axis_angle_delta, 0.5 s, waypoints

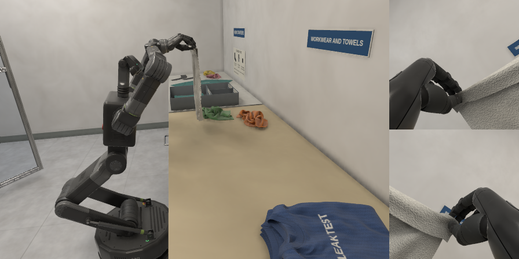R 473 12 1340, 87 -1 -50, 50 0 87, 0, tips 15 46 121, 20 62 126, 4 59 126, -13 53 122, -27 54 110. L 497 262 1340, 85 -16 -50, -49 8 -87, 0, tips 15 -39 125, 21 -54 126, 5 -54 126, -12 -47 121, -28 -49 109. Base. Camera 193 -1452 1458, 16 91 -37, 98 -20 -6

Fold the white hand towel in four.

right position: -0.1 -0.7 0.1; rotation: 0.98 -0.19 0.06 0.4; thumb: 0.5 2.3 -1.2; index: 0.0 -2.0 -0.8; middle: 0.0 -1.3 -0.6; ring: 0.0 0.0 0.0; little: 0.0 0.0 0.0
left position: -0.1 -0.7 0.2; rotation: 0.95 -0.24 0.17 0.3; thumb: 0.5 -3.6 -1.9; index: -0.1 2.2 -1.0; middle: 0.0 1.1 -0.5; ring: 0.0 0.0 0.0; little: 0.0 0.0 0.0
base: -3.8 -11.4 -2.3
